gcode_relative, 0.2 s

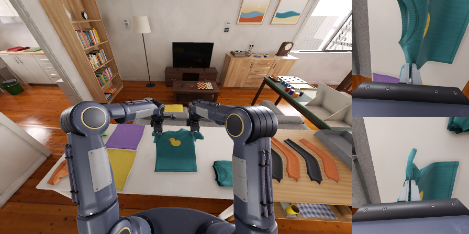R 573 -75 1016, 12 1 -99, -99 -10 -12, 3. L 556 135 1016, 11 2 -99, -99 -10 -12, 5. Base. Camera 58 5 1596, 75 4 -66, 5 -100 0

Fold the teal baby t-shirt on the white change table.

T1 G91 G1 X-6.9 Y4.3 Z29.0 A0.6 B-1.8 C3.4 S0.0
T2 G91 G1 X-17.6 Y3.1 Z29.0 A-0.1 B-1.9 C3.4 S6.9
